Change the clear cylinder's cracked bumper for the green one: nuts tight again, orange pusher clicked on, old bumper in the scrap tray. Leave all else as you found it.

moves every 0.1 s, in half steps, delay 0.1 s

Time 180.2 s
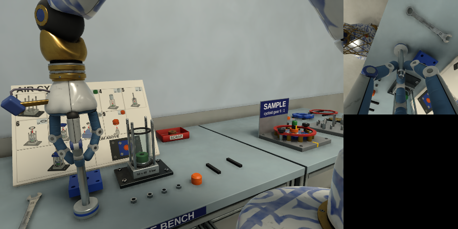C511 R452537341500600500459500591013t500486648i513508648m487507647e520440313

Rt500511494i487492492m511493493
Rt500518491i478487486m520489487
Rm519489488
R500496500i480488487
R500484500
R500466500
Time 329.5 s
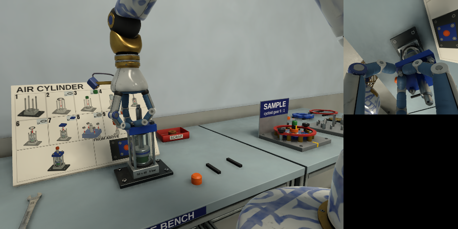C511 R474531371499600500557501582013t500482633i513504632m490508632e526437317

R500504500501526498500i480494485m514487486
R498504499500512500500
hold
Ri480496485m514485485
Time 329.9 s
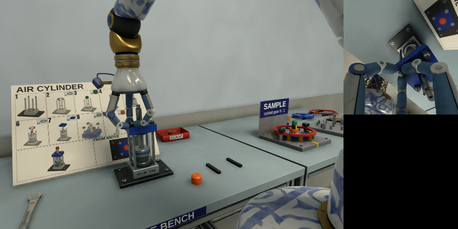C511 R473532371500600500572500569013t500483633i513503631m490509631e525437316

hold
Rt500511493i484497490m511488490
R501502498t500504498i494499497m504496497
R501500498t500499500i501500500m500500501
Rt500498500i501501500m499501500
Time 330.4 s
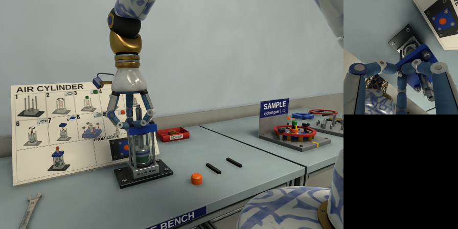C511 R473532371499600500572500569013t500483633i513503632m490509631e525437316

R501498498t500497500i502501500m498501500
Rt500497500i502502500m497501500
Ri502502500m497501500
hold
Rt500501500i502503501m497501501
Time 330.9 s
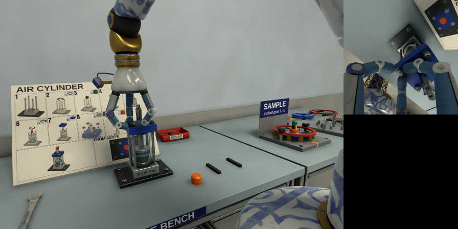C511 R474531371500600500572500569020t500479633i516505632m487510631e525437316

R500498500i501503501m497500501
R500486500i500503501
R500476500i500502500m498499500
R500476500500498500500i500502500m499499500
R500480500498494499500
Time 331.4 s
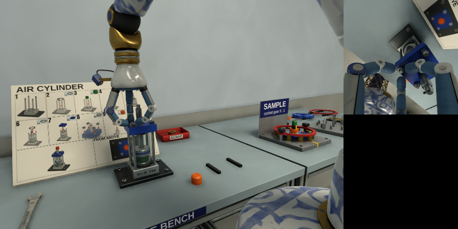C511 R474528371499600500572500569022t500480633i516508632m484510632e526436315

R500480500500484500500t500501499
R500478500500476500500
R500474500500470500500
R499472502500466500500
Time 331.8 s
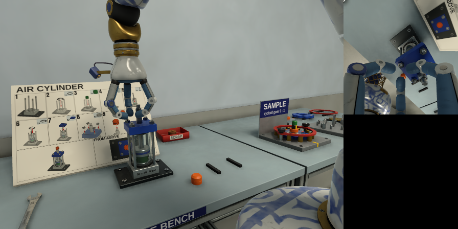C511 R473524371500600500565500576022t500481633i516509632m484509632e527436315

R499472504500464500500
R497474508500464500500
R494480513500464500500
R492484514500464500500
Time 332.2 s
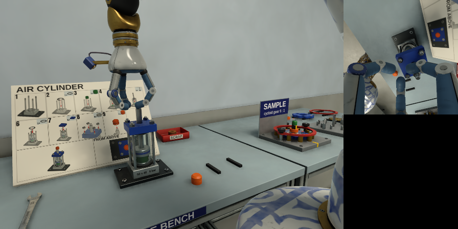C511 R473519372500600500543500590021t500481632i516509632m484509632e529435316

R492488519500464500500
R490492522500464500500
R490498525500464500500
R489500526500464500500
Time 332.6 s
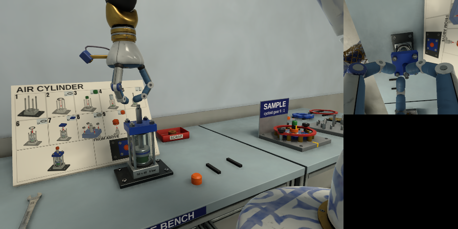C511 R471516376500600500518500598021t500481632i516509632m484509632e528436319

R488504524500464500500
R490508522500464500500
R492512519500464500500
R494516515502464501500
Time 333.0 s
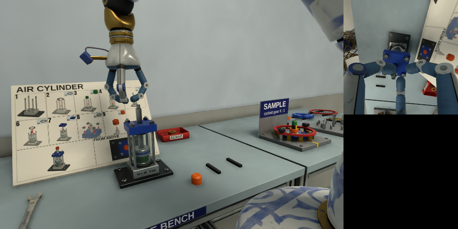C511 R469517381500600499491501600021t500481632i516509632m484509632e525439324

R496522509502464501500
R498524506500464500500
R498528503500464500500
R499528502500466500500
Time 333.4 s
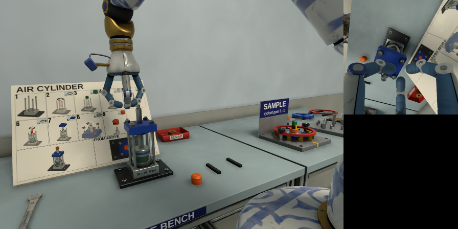C511 R468521383500600500465500594021t500481632i516509632m484509632e524441327

R500526500500470500500
R500522500500474500500
R502520501502484501500
R500520500502492501500
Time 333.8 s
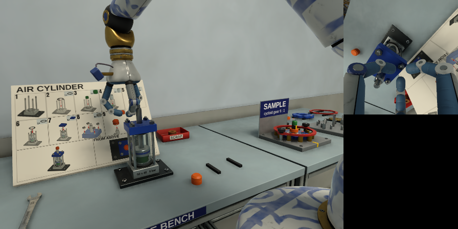C511 R468527383500600500445501584021t500481632i516509632m484509632e523442328

R500522500
R500522500
R500514500
hold
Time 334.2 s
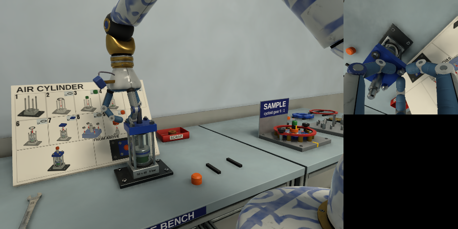C511 R468531383500600500442500581021t500481632i516509632m484509632e523443329

Rt500499501
Rm499500501
Rt500502501i498499500m501499501
Rt500504501i496498500m503498501
hold
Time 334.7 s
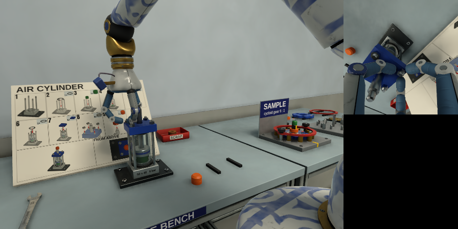C511 R468532383500600500442500581020t500482632i516509632m484509632e523443329

Rt500504501i496497500m504498501
Rt500503501i500500499m504498501
Rt500503501m501499501
Rt500501498i495497496m503498497
Rt500506495i487493492m510494492
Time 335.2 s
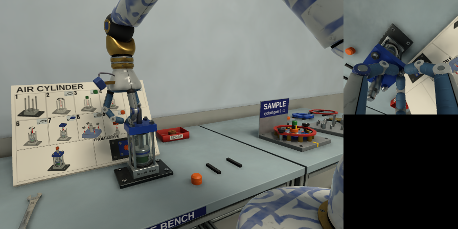C511 R468531383500600500442500581012t500487633i514508632m488507633e523443329

R500504500t500511491i482490487m516490486
Rt500512492i484491487m517490486
R503502500498504499500i485490488
R503502500498522499500
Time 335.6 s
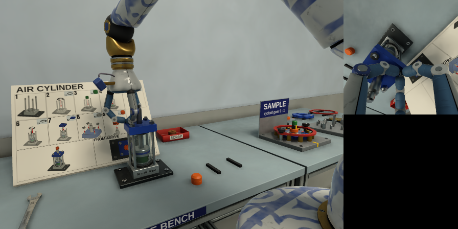C511 R468532383500600500442500581008t500488631i509507630m488505631e523443329

R500502500500546500500
R500502500500572500500
R501502498500588500500
R503502500500586500500
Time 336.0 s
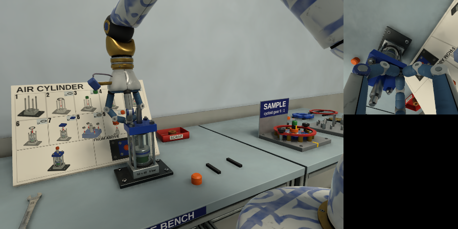C511 R468532383500600500469500595008t500489631i509507631m488505631e521443328

R503502500500574500500
R503502500500554500500i486489487m517492486
R501502498500536500500
R501502498500518500500
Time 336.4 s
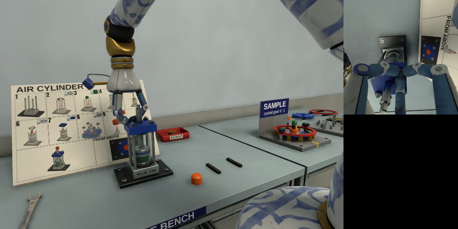C511 R468532384500600500523500597008t500488631i510507631m489505631e519444326

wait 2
R501500498t500508494i489491490m513494490
Rt500503498i496497497m505498497
R501498498t500499500i501500500m499500500
Rt500498500i501501500m499501500
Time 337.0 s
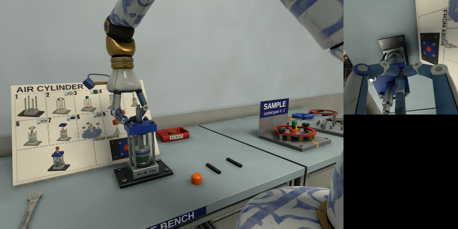C511 R468532384500600500528500596008t500488631i510507631m489505631e519444325

Rt500498500i502501500m498501500
R500498500t500497500i502501500m498501500
Rt500496500i503502500m497502500
hold
R502500501500494500500t500497501i503501501
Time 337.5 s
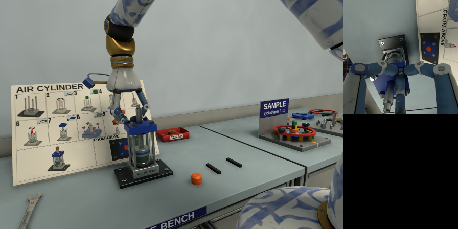C511 R468531383500600500528500596017t500483631i514509631m485508631e520444325

R502500501500458500500m499501501e500500503
R500500500500418500500m499501501
R500500500500398500500i501500501m499501501
R502500501500398500500
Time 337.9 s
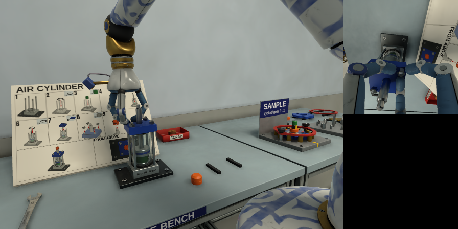C511 R468531383500600500489500599020t500482632i515510632m484508632e520443326

R502502501500422500500
R503506500500450500500i501500500m500501500
R501506498500476500500
Rt500499501m499502501
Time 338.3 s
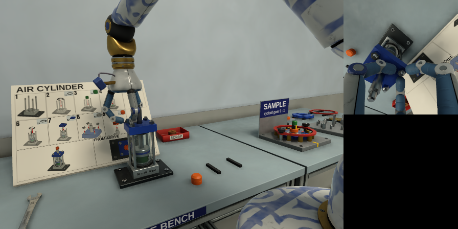C511 R468532383500600500443500582020t500482632i515510632m484508632e523443329

hold
Rt500498502i502500501
Rt500501502i499499501m501500502
Rt500503501i496498500m503499501
Rt500504501
Rt500504501i498499500m504498501
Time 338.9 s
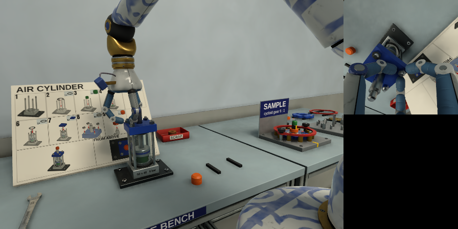C511 R468531383500600500441500581018t500484632i515509633m485509632e523443329

Rt500503501i500500499m504498501
Rt500503501
Rt500503501m499501501
Rt500501499i494497497m503498498
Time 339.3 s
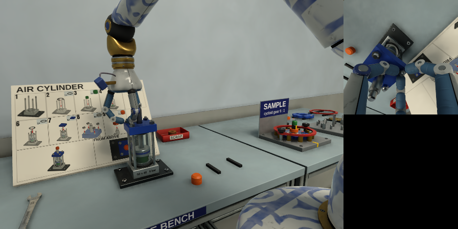C511 R468531383500600500441500581012t500489632i516509633m489507632e523443329

Rt500506495i487493492m510494492
Rt500510491i481489485m517490486
R502504501500504500500t500512492i480489485m517490486
R502504501498518499500t500511492m518491486
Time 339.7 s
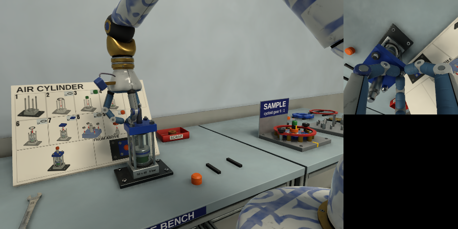C511 R468532383500600500441500581010t500489631i514508632m489506631e523443329

R502504501498534499500
R502504501500550500500
R502504501500560500500i480491485
R502504501498560499500
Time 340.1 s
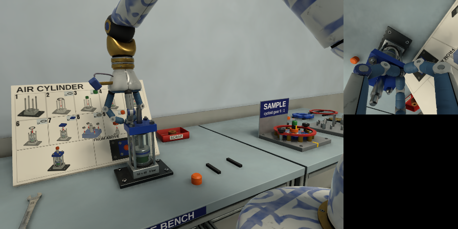C511 R468532383499600500464500593010t500490631i516505632m489506631e522443328

R502504501498554499500i478494485m518491486
R502504501500540500500
R502504504500526500500i477498485
R502504504
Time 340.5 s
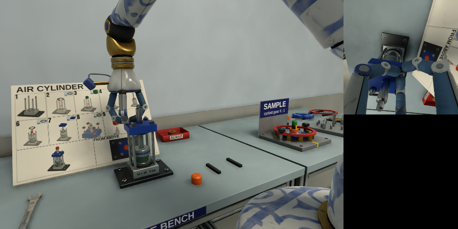C511 R468532383499600500495500600010t500490631i517501632m489507631e521443327

Ri476501485m517490486
R502504504500504500500
hold
Ri475502485m517489486
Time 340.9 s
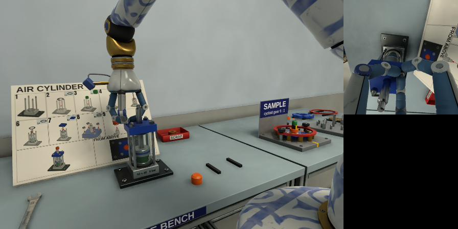C511 R468532383500600500498500600010t500491631i516501632m489507631e521443326

Rt500507495i481499488m513491490
R502502504t500503498i493500497m505497497
Rt500499500i501500500m500500501
R502500504i501501500m499501500
Rt500498500i502502500m498502500
R500500503t500498500i502502500m497502500
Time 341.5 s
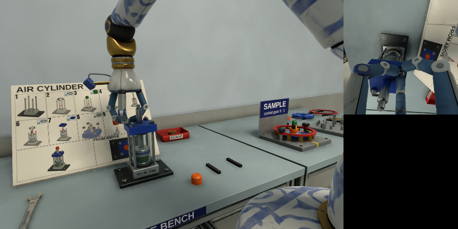C511 R468532383500600500499500600012t500489631i518501632m488507631e521443326

Rt500496500i504503500m496503500
Rt500496500
Rt500497499i501501500m498501500
Rt500499500i499500500
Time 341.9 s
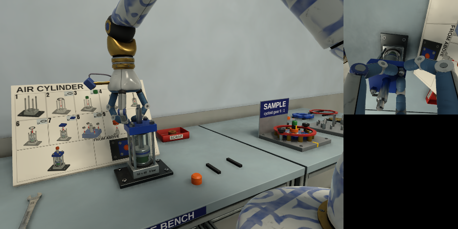C511 R468532384500600500499500600020t500485631i521503632m485509631e521443327

hold
Rt500501500
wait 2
R500500500500472500500
R500500500500446500500
R500500500500434500500
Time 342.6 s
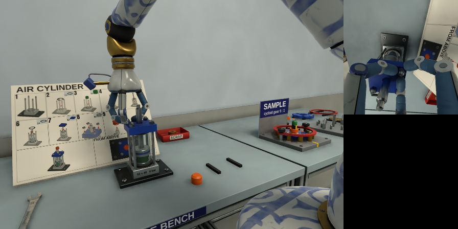C511 R468532383500600500492500600020t500485631i520503632m484509631e521443327

R500500500500436500500m499500501
R500502500500446500500
R500504500500460500500
R500504500500478500500m500501501
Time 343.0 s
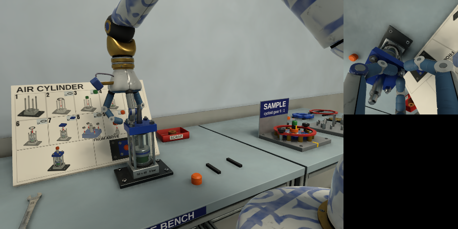C511 R468532383500600500450500587019t500485631i520503632m484508631e523443329

Rm500502501
Rm500503502
hold
Rt500500502i494505500m500501502
Rt500502502i492504500m502499502
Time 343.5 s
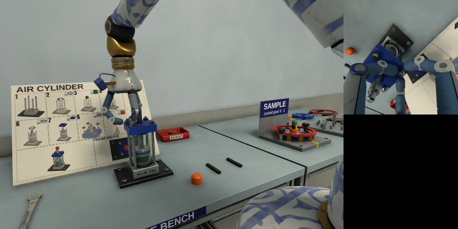C511 R468532383500600500442500581019t500485630i520503632m485508631e523443329

hold
Rt500503501i495499500m503499501
Rt500503501i500501500m503499501
Rt500498501m503498501
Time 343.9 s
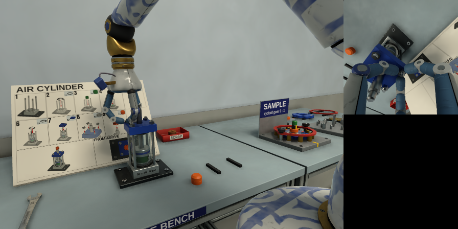C511 R468532383500600500441500581013t500488632i515507633m487507632e523443329

Rt500501499i494498496m503499498
Rt500506495i487493491m509495493
Rt500512492i480490485m515492488
Rt500512492i480489484m516491487
R500504500500504500500
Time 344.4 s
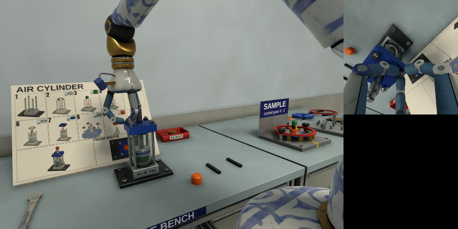C511 R468532383500600500441500581012t500488631i514508633m488506631e523443329

R500504500500524500500
R500504500498548499500
R500504500498574499500
R500504500498590499500e481506482
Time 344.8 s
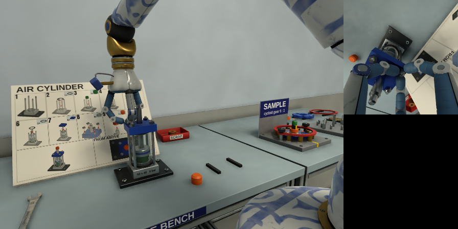C511 R468532383500600500460500592012t500488631i516505633m488507631e523443329

R500504500501588498500
R500504500501576498500i477497484m514488487
R500504503500556500500i478501486m513486487
R500502503500536500500i478504487m512485487
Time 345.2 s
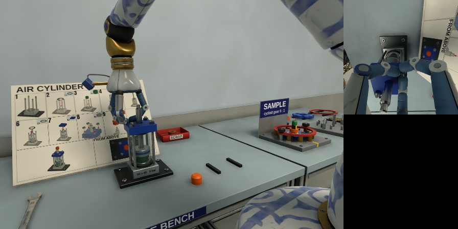C511 R468532383500600500516500599009t500490630i515497631m491511630e519444325

R502502504500520500500
Rt500511493i481505491m514483487
hold
Ri480506490m513482486
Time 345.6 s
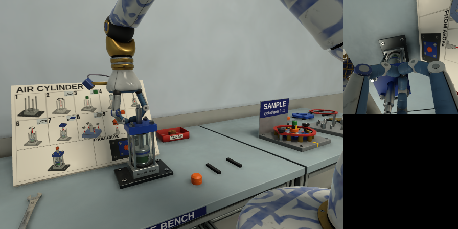C511 R468532383500600500527500596007t500491630i511497630m490510631e519444325

R502504504t500508494i484503492m513488489
Rt500503498i495500498m504495497
R502502504t500499500i500500499m500501500
Rt500498500i501501500m499501500
R500500503t500498500i502502500m498502500
Rt500498500i502502500m497502500
Rt500494500i505506501m495502500
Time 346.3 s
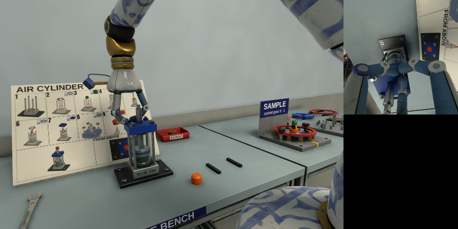C511 R468532383500600500528500596010t500488631i513497630m490510631e519444325

R502500501t500493501i505509502m495500501
Rt500493501i503509502m496499501
R500500500500494500500t500497502i500506502m496499502
R500500500500458500500t500498501i499504501
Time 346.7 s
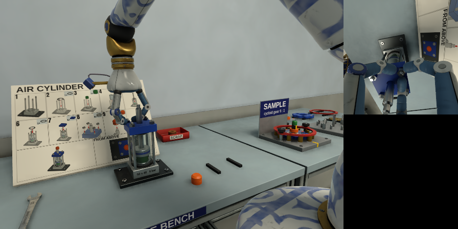C511 R468532384500600500528500596021t500482631i517505631m485511631e519444325

R500500500500418500500m497500502
R502502501500396500500t500499501m497500501
R502502501500398500500m498501501
R500504500500422500500
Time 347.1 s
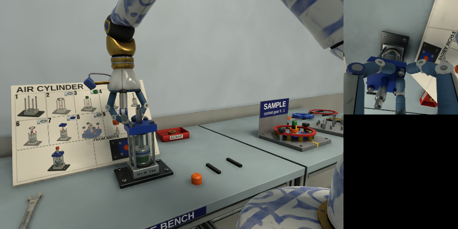C511 R468531383500600500479500598023t500480632i517510632m482509632e521443327

R500506500500450500500t500500501m501500501
R500506500500476500500t500501500i498499499m502500500
R500506500t500503499i495497497m505498498
Rt500503499i495497497m505498498
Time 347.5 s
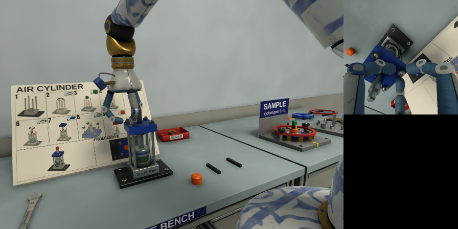C511 R468532383500600500442500581021t500482632i516509632m483509632e523443329

hold
Ri497498499m501500500
Rt500501501i497498499m501500500
Rt500505498i491495495m507497496
Rt500509495i485492489m513493491
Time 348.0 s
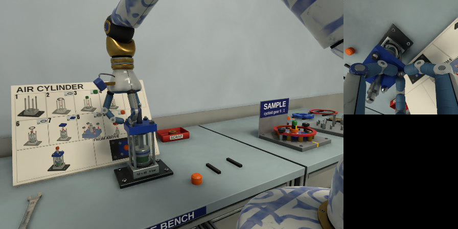C511 R468532383500600500441500581013t500486630i514508631m487507630e523443329

Rt500510494i483491487m514492490
R503502500500504500500m514493490
R503502500500522500500
R503502500500542500500
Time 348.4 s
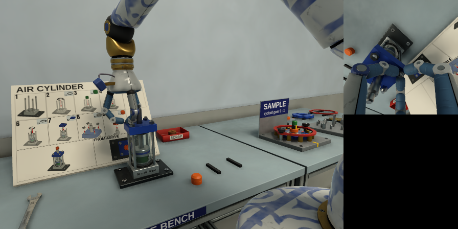C511 R468532383500600500443500582011t500488629i514507631m488507630e523443329

R502502501498564499500i482492486
R503502500498578499500m514492489
R503502500500576500500
R503502500500566500500i479496486m512489489
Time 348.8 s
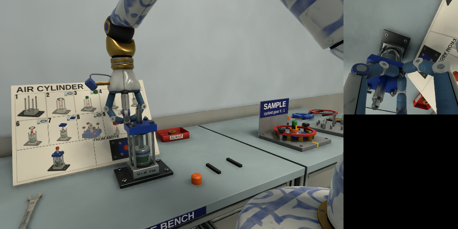C511 R468532383500600500484500599013t500488630i516503631m489510630e521443328

R502502501500550500500i478499486
R502502501500532500500
R502502501500516500500t500507495i478503487m511486489
Rm511485488
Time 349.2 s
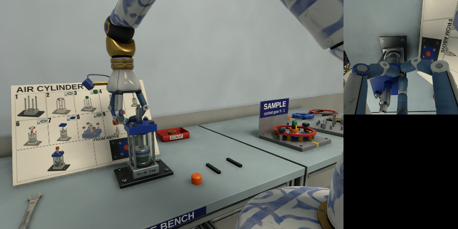C511 R467532383499600500514500599012t500489629i516500631m490511630e520443326

Ri478505486m510485488
R504502501i477505486
Ri477506486m510484488
Rt500505497i482503490m510490492
Rt500502499i494500497m503495498
R504500501t500499500i501500500m500501500
R504498501t500498500i501501500m499501500
Rt500497500i502502500m498501500
